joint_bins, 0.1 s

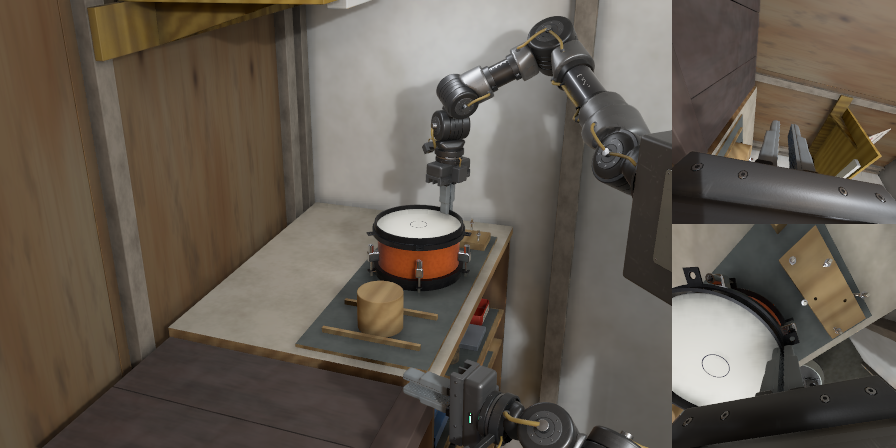R joints 28 121 -61 102 -55 22 -26, 197 -713 144, 3 2 -100, -93 -37 -3, 3. L joints 45 24 -53 100 -17 -9 142, 618 -36 189, 51 -86 -2, 1 -1 100, 14. Torso joints 690. Camera 1016 764 821, -31 -87 -39, -94 35 -3

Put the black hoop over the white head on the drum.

127 128 129 128 128 128 128 0 128 128 128 128 128 128 128 31 128
